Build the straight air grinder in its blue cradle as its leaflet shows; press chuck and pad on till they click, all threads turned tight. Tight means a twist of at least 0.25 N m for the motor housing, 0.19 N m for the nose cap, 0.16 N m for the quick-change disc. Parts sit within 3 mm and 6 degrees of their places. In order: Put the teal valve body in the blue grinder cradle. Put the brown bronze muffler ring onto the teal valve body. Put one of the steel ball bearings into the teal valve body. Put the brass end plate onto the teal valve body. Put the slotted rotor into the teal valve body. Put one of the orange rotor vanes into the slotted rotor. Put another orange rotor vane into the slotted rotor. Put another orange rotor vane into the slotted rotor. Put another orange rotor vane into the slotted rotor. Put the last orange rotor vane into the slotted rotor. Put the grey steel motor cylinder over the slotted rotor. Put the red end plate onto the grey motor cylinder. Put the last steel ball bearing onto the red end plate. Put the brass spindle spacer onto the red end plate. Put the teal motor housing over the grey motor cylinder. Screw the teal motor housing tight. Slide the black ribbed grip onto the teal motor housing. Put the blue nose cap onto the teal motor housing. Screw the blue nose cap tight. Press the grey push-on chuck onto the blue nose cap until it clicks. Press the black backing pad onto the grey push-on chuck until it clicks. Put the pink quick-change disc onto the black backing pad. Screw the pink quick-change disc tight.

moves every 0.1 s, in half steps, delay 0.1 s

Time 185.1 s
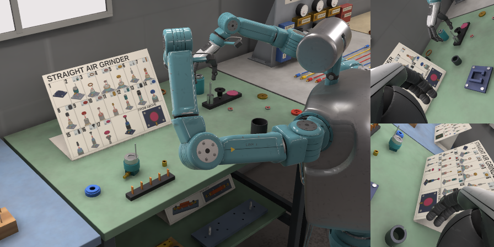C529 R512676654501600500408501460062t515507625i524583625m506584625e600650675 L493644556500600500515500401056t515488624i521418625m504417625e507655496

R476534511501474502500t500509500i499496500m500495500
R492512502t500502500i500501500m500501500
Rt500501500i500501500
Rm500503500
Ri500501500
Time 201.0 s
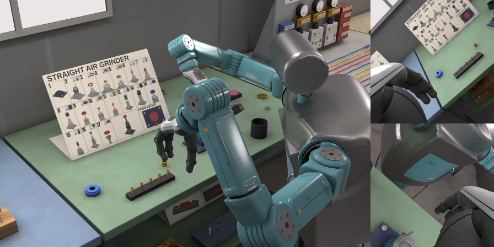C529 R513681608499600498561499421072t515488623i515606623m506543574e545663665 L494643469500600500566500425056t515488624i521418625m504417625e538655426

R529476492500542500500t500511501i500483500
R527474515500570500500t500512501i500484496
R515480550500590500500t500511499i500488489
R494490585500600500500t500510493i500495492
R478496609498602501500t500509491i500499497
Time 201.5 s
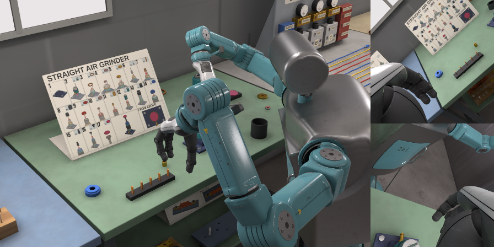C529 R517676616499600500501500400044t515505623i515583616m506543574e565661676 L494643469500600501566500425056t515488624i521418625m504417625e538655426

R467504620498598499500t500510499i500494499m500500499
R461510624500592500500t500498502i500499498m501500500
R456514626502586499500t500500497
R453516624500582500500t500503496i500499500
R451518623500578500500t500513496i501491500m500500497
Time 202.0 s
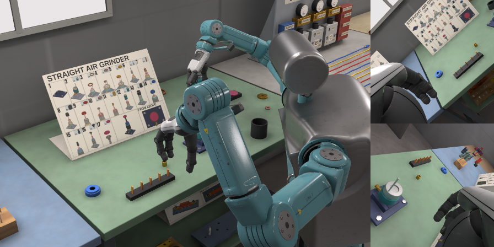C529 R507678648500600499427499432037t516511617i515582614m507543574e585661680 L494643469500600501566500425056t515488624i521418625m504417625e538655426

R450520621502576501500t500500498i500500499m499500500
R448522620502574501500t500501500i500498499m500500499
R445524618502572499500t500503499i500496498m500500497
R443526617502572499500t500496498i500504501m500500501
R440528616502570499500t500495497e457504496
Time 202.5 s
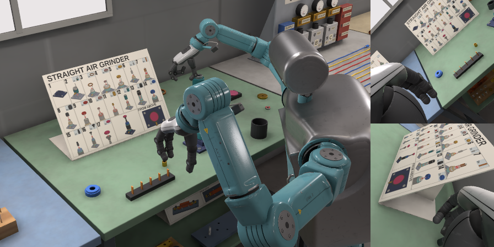C529 R493684680500600500400500492028t515517615i516576613m506543571e583662680 L494643469500600500566500425056t515488624i521418625m504417625e538655426

R440532614502568501500e446500493
R437534612502568501500e436502488
R432538608502566501500e421502479
R429540600502562499500e405500467
R436538581502552499500e403502460
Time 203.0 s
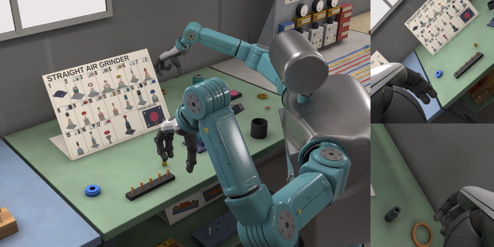C529 R477693709500600499414501550037t515511613i516582615m506543574e565662676 L494643469500600500566500425056t515488624i521418625m504417625e538655426

R450534556502540501500
R471522527504522501500
R486508508504508499500
hold
hold
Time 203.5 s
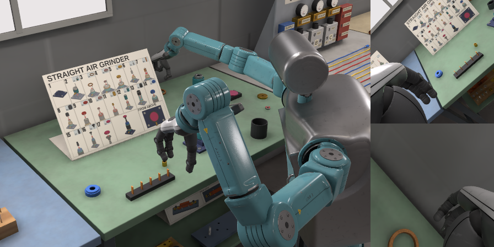C529 R470698717500600500425500566037t515511613i516582615m506543574e553662670 L494643469500600500566500425056t515488624i521418625m504417625e538655426

hold
hold
R499530498
R497560497
R498578499
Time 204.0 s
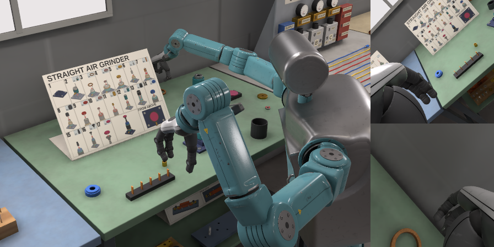C529 R470704716500600500425500566037t515511613i516582615m506543574e553665670 L494643469500600500566500425056t515488624i521418625m504417625e538655426

R498578499
R500562500
R500544500
R500522500
hold
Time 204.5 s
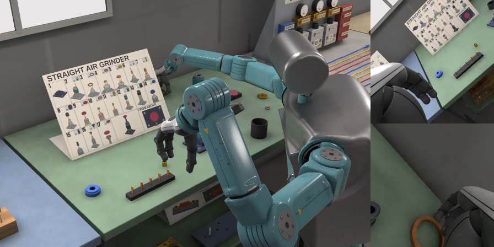C529 R470716716499600500425499566037t515511612i515583614m506543574e554670670 L494643469500600501566501425056t515488624i521418625m504417625e538655426

hold
Rt500499501
hold
Rt501505495i501495494
R500516500
Rt501503498i500498498
R498510501t500506502i500492502m500500499
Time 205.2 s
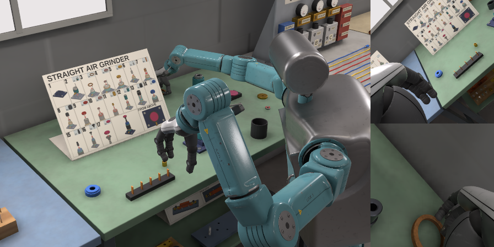C529 R470717716500600500425500566034t516514608i516582609m506543574e554670670 L494643469500600500566500425056t515488624i521418625m504417625e538655426

R498510501t501514501i502483500m500500497
R500514500t502522497i503477495
R500518500m500500497
Rt502522495i503478493m500500497
Rm500500497
Rm500500497
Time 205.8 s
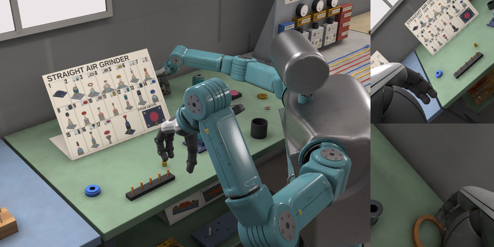C529 R469717716499600500425499566032t515515609i515580611m506544568e554670670 L494643469500600501566500425056t515488624i521418625m504417625e538655426

hold
Rm500500497
hold
R502518501m500500497
hold
hold
Rm500501499
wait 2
R503488497499496498500
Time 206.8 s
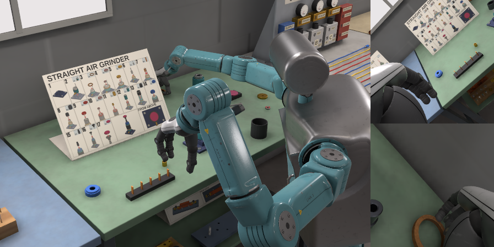C529 R469717716499600500425499566032t515515609i515580611m506544563e554670670 L494643469500600501566500425056t515488624i521418625m504417625e538655426

R513470488499490498500
R530446466500476500500
R549430440498460501500
R559428418498446499500
R560434407498440499500
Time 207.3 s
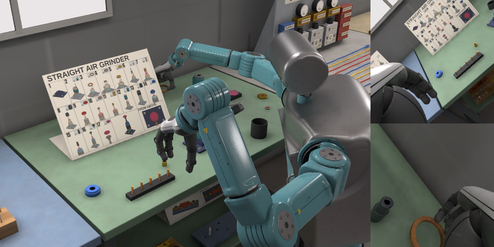C529 R477705707499600500413499548032t515515610i515579611m506545563e570666677 L494643469500600501566500425056t515488624i521418625m504417625e538655426

R560442399498436499500
R558448393496434499500
R557454389496430499500
R555458388496428499500
R554462386498428499500
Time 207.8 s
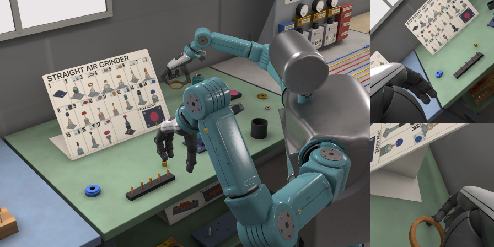C529 R492691680500600499400500492032t515515611i515579611m506545563e585662680 L494643469500600500566500425056t515488624i521418625m504417625e538655426

R554466384497426497500
R551470381495424497500
R548472380495422497500
R548474380496418499500
R547476378498416499500e453500495
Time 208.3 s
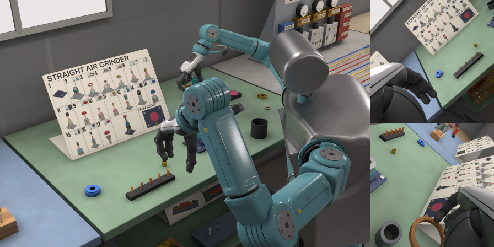C529 R506683650502600498427500431032t515515611i515579611m506545563e584662680 L494643469500600500566500425056t515488624i521418625m504417625e538655426

R543480377497412497500e435500490
R541482376497408497500
R535488377497402497500
R528492383497396497500
R515498402499396496500
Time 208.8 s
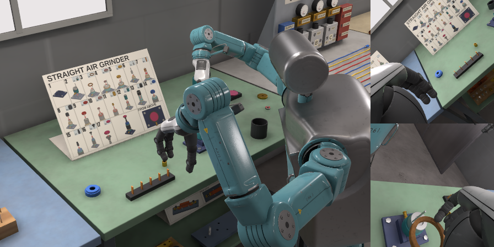C529 R516679619505600499501499400032t515515611i515579611m506545563e561663674 L494643469500600500566500425056t515488624i521418625m504417625e538655426

R497502426499400498500e379504429
R480508466498418499500e408500435
R470510498499440498500e443496454
R478508509500468500500e472494475
hold
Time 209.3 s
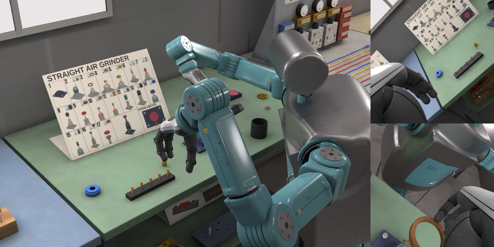C529 R514681608506600503567498426032t515515611i515579611m506545563e540664660 L494643469500600500566500425056t515488624i521418625m504417625e538655426

R500500500500498500500
hold
hold
R501506502507502496500e498490499
R501514504514502492500e497482497
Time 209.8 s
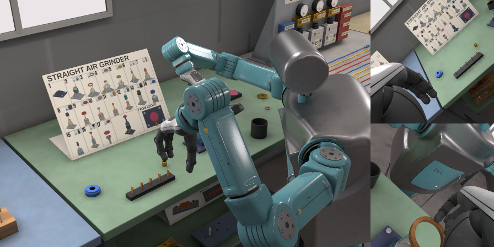C529 R513681608507600503569498428032t515515611i515579611m506545563e540663660 L494643469500600500566500425056t515488624i521418625m504417625e538655426

R501524502e500484500
R501532502e506492507
R501542502500500500500e506504507
R500546500e506514507
R500548500
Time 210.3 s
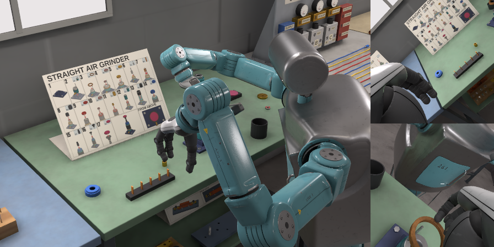C529 R513689608510599509568500427032t515515611i515579611m506545563e541662661 L494643469500600500566500425056t515488624i521418625m504417625e538655426

R500544500
R500526500
hold
hold
hold
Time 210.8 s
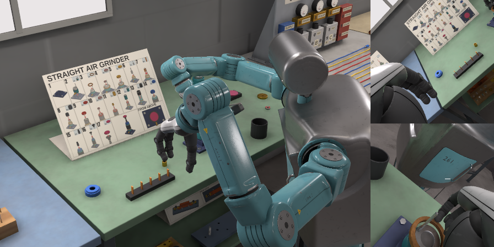C529 R514696608510599509568500427032t515515611i515579611m506545563e542665662 L494643469500600500566500425056t515488624i521418625m504417625e538655426

R499500498
R497502497
R496504495499500498500
R497508497
R500510500
R500510500
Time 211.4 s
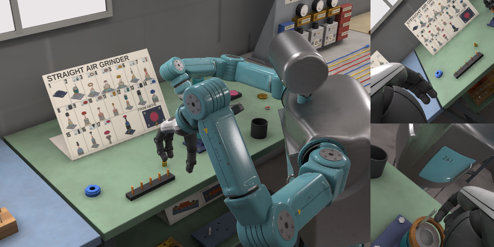C529 R513698608511599509568499427032t515515611i515579611m506545563e541666661 L494643469500600500566500425056t515488624i521418625m504417625e538655426

R500510500t501521494
R500510500
R500510500
R500510500
R500510500
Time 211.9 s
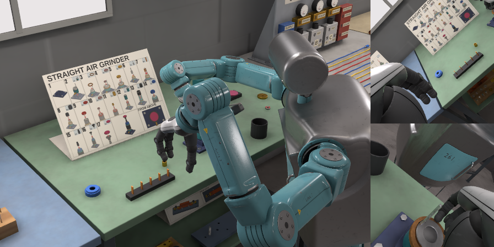C529 R513700608511599509568499427032t515515611i515579611m506545563e542667662 L494643469500600500566500425056t515488624i521418625m504417625e538655426

R500512500
hold
R500504500
R500500500
hold
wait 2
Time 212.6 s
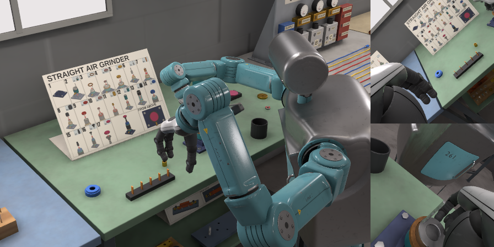C529 R513702608511599509568499427032t515515610i515579612m506545563e542668662 L494643469500600500566500425056t515488624i521418625m504417625e538655426

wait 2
R500496500
R500494500
R500494500
hold
Rt500521494i504478493
